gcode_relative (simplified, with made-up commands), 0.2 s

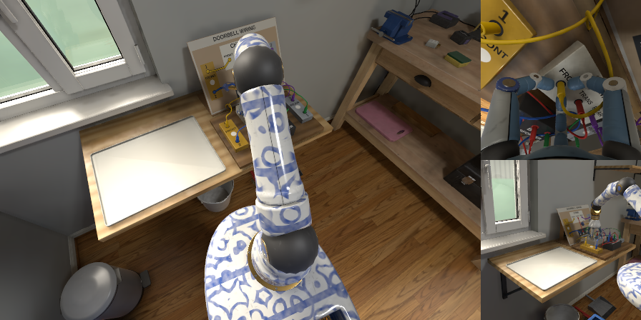R 609 -142 906, 1 -3 -100, 50 -87 3, 24, tips 0 -20 133, 18 10 133, -17 10 133. Base. Camera 6 126 1539, 51 -19 -84, -35 -94 0

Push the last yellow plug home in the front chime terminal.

G91 G1 X-0.1 Y0.2 Z2.6 A0.0 B0.0 C0.0 S22.1
M100 (index) -1.0 -0.4 0.1
